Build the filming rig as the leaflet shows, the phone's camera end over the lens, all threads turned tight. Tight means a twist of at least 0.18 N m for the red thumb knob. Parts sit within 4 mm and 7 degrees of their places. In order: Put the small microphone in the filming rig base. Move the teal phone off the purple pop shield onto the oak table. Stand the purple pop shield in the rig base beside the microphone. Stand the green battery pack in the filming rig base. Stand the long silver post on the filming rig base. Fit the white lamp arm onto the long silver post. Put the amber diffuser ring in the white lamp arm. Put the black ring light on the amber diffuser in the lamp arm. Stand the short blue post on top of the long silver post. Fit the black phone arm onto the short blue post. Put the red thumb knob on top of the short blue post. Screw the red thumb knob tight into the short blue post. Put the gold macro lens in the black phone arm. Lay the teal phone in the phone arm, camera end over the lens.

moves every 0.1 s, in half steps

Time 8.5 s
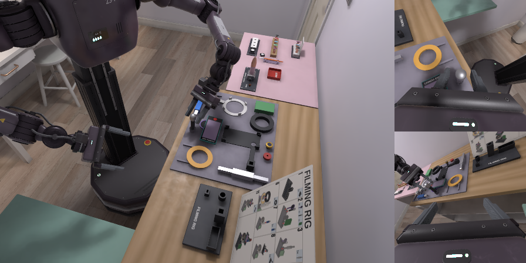C548 R443675379586550515493539408110e326591366 L497687429451572451430501571048e513622534

hold
L499498502500500500462
hold
hold
hold
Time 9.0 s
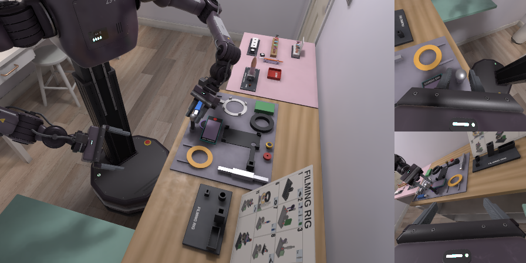C548 R443675379586550515493539408110e326591366 L497687429451572451430501571033e513622534

hold
hold
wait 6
L498498504
hold
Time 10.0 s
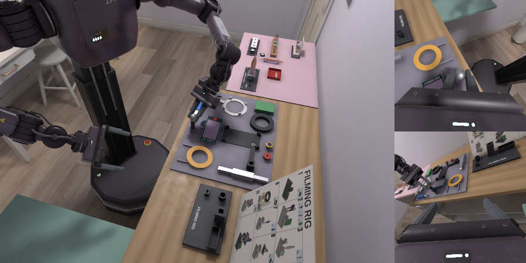C548 R443675379586550515493539408110e326591366 L497687430451572451430501571023e513622534

hold
L499482502
L499464502
L499456502
